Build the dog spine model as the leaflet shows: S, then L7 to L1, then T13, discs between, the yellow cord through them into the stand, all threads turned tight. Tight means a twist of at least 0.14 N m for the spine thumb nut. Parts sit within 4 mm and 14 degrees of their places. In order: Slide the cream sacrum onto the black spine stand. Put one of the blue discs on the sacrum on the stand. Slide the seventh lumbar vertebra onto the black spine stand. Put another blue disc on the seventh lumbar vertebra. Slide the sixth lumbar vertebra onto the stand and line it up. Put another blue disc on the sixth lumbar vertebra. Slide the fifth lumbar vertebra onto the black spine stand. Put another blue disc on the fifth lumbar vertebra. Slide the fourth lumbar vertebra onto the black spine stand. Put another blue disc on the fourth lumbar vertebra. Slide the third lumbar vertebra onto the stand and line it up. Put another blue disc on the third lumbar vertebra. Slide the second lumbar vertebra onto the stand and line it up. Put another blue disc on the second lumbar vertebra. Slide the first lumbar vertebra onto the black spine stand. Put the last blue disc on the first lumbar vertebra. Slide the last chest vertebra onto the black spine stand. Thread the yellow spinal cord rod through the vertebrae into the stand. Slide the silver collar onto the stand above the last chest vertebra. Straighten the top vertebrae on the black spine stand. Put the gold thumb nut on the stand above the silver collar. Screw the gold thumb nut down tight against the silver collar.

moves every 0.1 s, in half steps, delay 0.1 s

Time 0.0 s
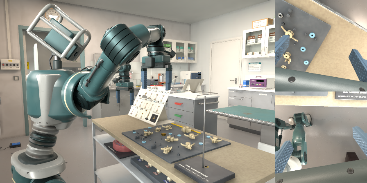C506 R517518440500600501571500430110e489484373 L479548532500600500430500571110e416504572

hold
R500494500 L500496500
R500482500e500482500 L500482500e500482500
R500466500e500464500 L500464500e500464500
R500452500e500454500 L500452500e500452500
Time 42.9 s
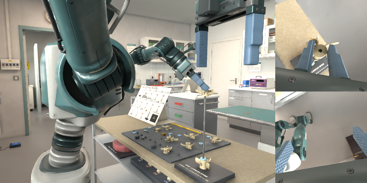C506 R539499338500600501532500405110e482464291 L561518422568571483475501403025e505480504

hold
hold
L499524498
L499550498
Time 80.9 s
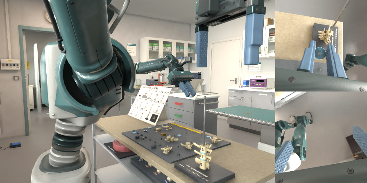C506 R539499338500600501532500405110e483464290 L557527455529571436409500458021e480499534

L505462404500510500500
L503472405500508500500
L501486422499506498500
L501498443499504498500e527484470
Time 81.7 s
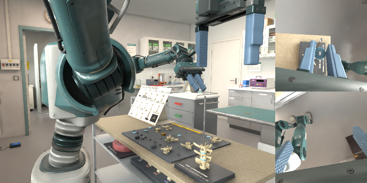C506 R539499338500600501532500405110e483464290 L558519427524571434406500466021e496491520

L506500482
L512502464
L516506459
L515508468
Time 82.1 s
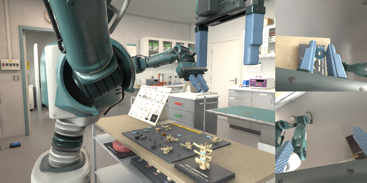C506 R539499338500600501532500405110e483464290 L559519423524571434406500466021e498491518

L508512481
L502514496
L500516500
L500514500
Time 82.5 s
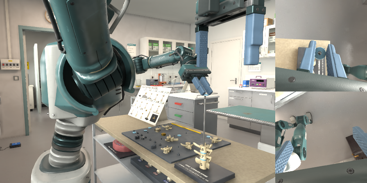C506 R539499338500600501532500405110e483464290 L561522419524571434406500466021e501492514

hold
hold
hold
L500522500
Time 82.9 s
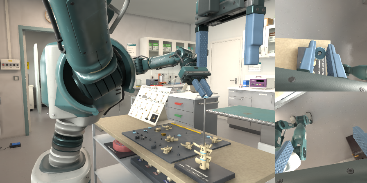C506 R539499338500600501532500405110e483464290 L561523419524571434406500466021e501492515

L500548500
L500574500
L500586500
L500594500
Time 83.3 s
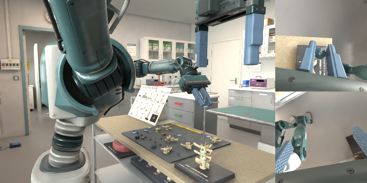C506 R539499338500600501532500405110e483464290 L560534419524571434406500466021e501497515

L498596501
L500596500
L501592502e502542493
L500586500e501534494
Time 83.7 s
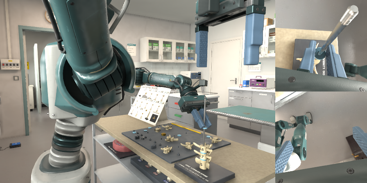C506 R539499338500600501532500405110e483464290 L560554419524571434406500466020e501507515

L498572501500500500497e499532496
L498552501e497528497
L500532500
L500514500
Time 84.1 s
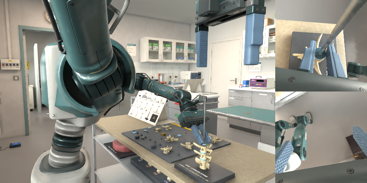C506 R539499338500600501532500405110e483465291 L560567419524571434406500466020e501514514

L500504500
hold
hold
L498502501501500502512
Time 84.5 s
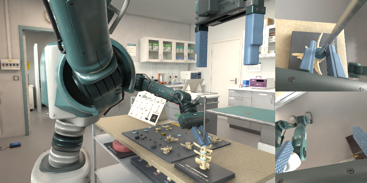C506 R539499338500600501532500405110e483465291 L560569419524571433406500466020e501515514

hold
L500502500
hold
L498492510
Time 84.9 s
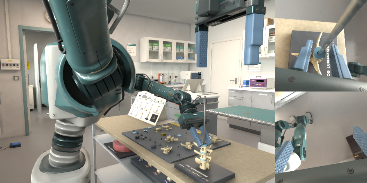C506 R539499338500600501532500405110e483465290 L560569419524571434406500466032e501515514

L492478525
L485466545500498500509
L479466563500496500500
L477476580500494500508
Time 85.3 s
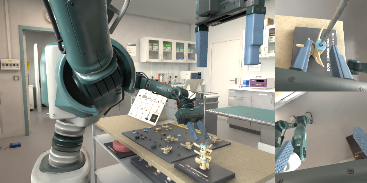C506 R539499338500600501532501405110e483465290 L558564426524571434406500465039e498513518

L476492591500492500500
L476508598500488500500
L478516600500486500500
L478518600500486500500
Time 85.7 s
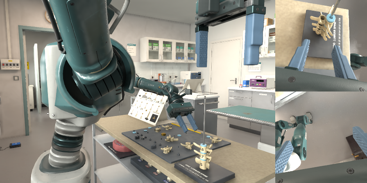C506 R539499338500600501532501405110e483465290 L554563443529571436409500459042e485512530

L478518600500486500500e423500538
L476520601501486502500e428494532
L477520603501486502500
L478518600500486500500
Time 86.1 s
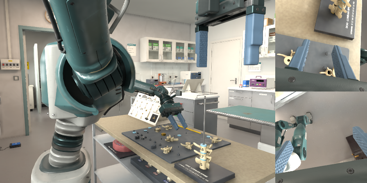C506 R539499338500600501532501405110e483464290 L549567464535571439413500450042e468512539

L478520600500486500500
L479524596500486500500
L482528589500486500500
L484534579500488500500
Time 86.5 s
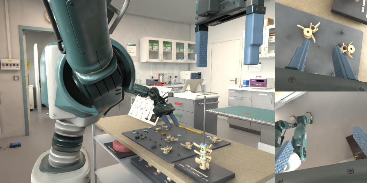C506 R539499338500600501532501405110e483465291 L544571487542571444420500440042e454512543

L485544568500488500500
L489550547500490500500
L495548522500494500500
L498536507501496502500
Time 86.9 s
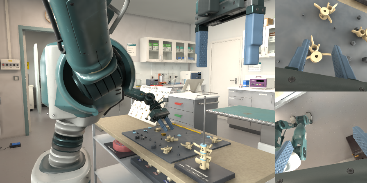C506 R539499338500600501532500405110e483465291 L541581500546571447425500434042e447514543

hold
L500504500
hold
hold
L502514499500500500497
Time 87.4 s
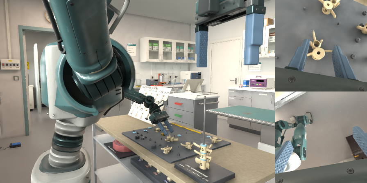C506 R539499338500600501532500405110e483465291 L541584500547571448426500433042e447516543

L502526499
L500526500500502500497
L498520501500500500497
hold
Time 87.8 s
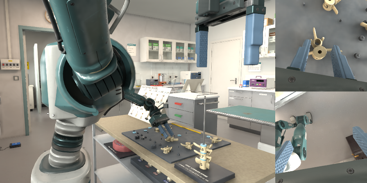C506 R539499338500600501532500405110e483465291 L541588500546571447425500434038e448518543

L500504500500500500500
hold
L500500500500500500497
hold
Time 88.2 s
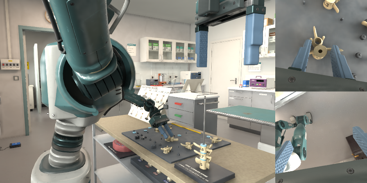C506 R539499338500600501532500405110e483465291 L541589500546571447425500434036e449518542

L500500500500500500497
hold
L500500500500500500497
hold
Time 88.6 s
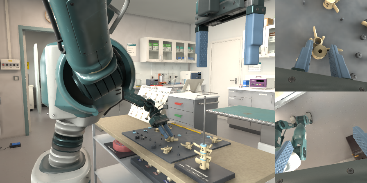C506 R539499338500600501532500405110e483465291 L541589500546571447425500434030e449518542

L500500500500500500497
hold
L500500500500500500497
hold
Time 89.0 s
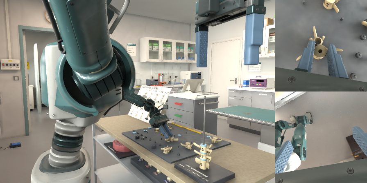C506 R539499338500600501532500405110e483465291 L541589500546571447425500434023e449518542

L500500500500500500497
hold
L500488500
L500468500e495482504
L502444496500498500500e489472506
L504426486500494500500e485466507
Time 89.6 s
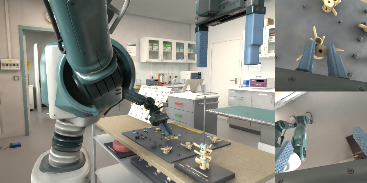C506 R539499338500600501532500405110e483464291 L541585500546571447425500433023e448517543

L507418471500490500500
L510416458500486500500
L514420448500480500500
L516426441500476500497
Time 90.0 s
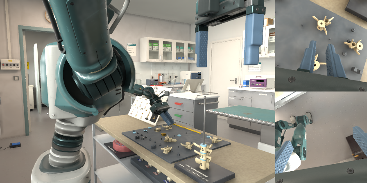C506 R539499338500600501532500405110e483464290 L543568493551572452431500427020e446510544

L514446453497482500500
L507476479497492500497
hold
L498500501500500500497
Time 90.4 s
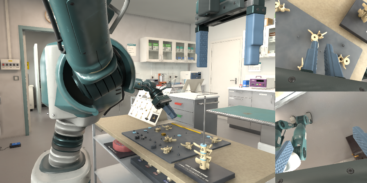C506 R539499338500600501532500405110e483464290 L545559486556571458439500420014e449507544

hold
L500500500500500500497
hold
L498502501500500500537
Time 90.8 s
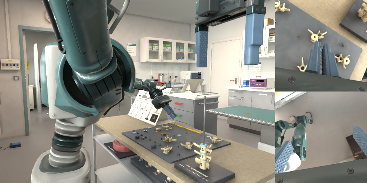C506 R539499338500600501532500405110e483464290 L545559486556571458439500420005e448507544

L493514511500504500500
L487530526500508500500
L480552539500510500500
L476566547500512500500
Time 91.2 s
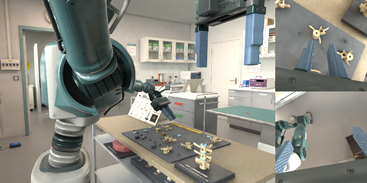C506 R539499338500600501532501405110e483465290 L543563489554571456436500423030e447508544

L477574544500514500500
L482574535500512500500
L489566522500508500500
L495554509500506500500
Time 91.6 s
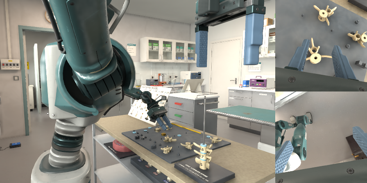C506 R539499338500600501532500405110e483465290 L539578498550571451430500428042e443512544

L497534503
hold
L500502500
hold
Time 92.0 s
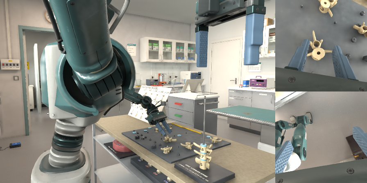C506 R539499338500600501532500405110e483465290 L538584498549571449429499430042e445515543

L500500500500500500497
L500510500
L500524500500502500497
L502528499
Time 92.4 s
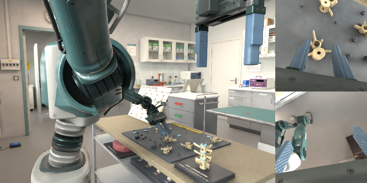C506 R539499338500600501532500405110e483465290 L538586498549571449429500430036e445515543

L502522499500500500497
hold
L498504501
L500500500500500500497
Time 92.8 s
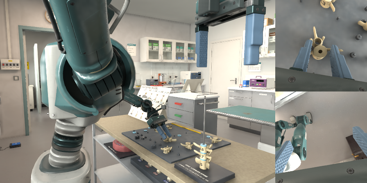C506 R539499338500600501532500405110e483465290 L539589498549571449428499430033e446517543

L500500500
L500500500500500500497
hold
L500500500500500500497
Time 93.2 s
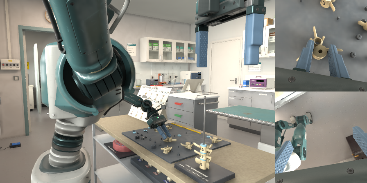C506 R539499338500600501532500405110e483464290 L539590498549571449428499430027e446517543

hold
L500500500501500502497
hold
L499500498500500500497
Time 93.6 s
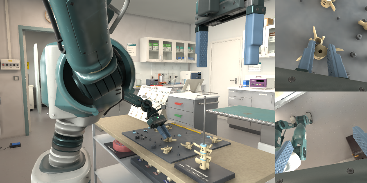C506 R539499338500600501532500405110e483464290 L539590498549571450428499430023e446517543

hold
L500498500500500500497
L501482502
L500460500
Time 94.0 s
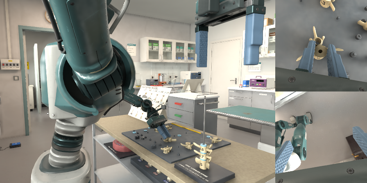C506 R539499338500600501532500405110e483465290 L538589498549571449428499430023e446517543

L502438493500498500500
L505424483500494500500
L512418470500488500497e498466504
L515418458500484500500
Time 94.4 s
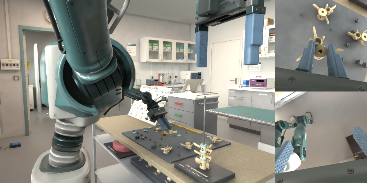C506 R539499338500600501532500405110e483464290 L539576496550572451431500428023e444512544

L516422446500480500500
L516424441499478498500
L520426435497476500500
L521428434498474501500
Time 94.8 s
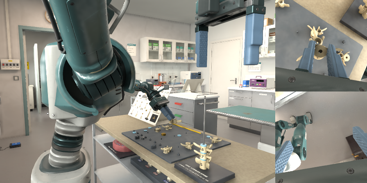C506 R539499338500600501532500405110e483465290 L543559485557571460442501419023e446507544

L522430431500472500500
L522428431500472500500
L522428431497472500500
L520428433497472500500
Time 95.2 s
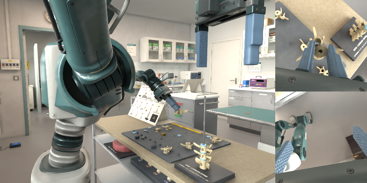C506 R539499338500600501532500405110e483464291 L547544471564571472459501409023e459504542

L520428433500474500500e595460462
L522428431500474500500e600448448
L521430430500472500500
L518434429500472500500
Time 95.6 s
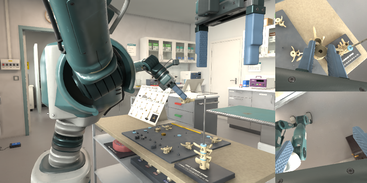C506 R539499338500600501532500405110e483464291 L552528456569571485478501402023e479496534

L514438425500472500500
L510444420500472500500
L501460415500472500500
L490480413500474500500e560456396
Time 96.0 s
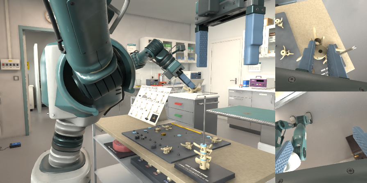C506 R539499338500600500532500405110e483464291 L554516440571571500499501400023e498485516

L485492427500480500500
L489498448500486500500
L493502472500492500500
hold
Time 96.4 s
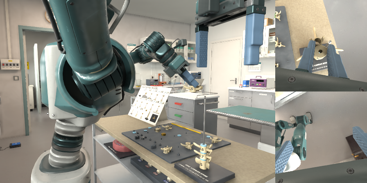C506 R539499338500600501532500405110e483464291 L552514427570571509512501401023e508478497

hold
hold
L516500495
L532500489
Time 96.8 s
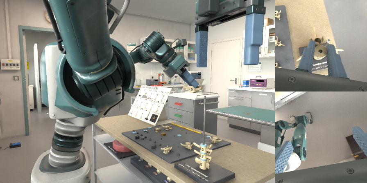C506 R539499338500600501532500405110e483465290 L552514426570571510513501401023e509478495

L540502486500502500500
L538502487
L531504491499502498500
L522510492
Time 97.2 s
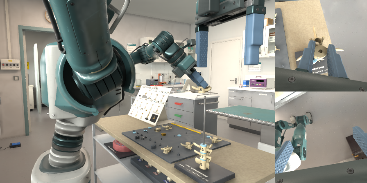C506 R539499338500600501532500405110e483465290 L560515423570571510513501401023e510479493

L510514497
L503514497
L500512500
L500510500
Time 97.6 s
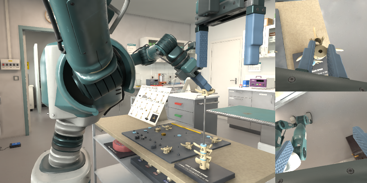C506 R539499338500600501532500405110e483465290 L562517422570571509512501401023e511480492

L500506500
L500504500
hold
hold
L500520500
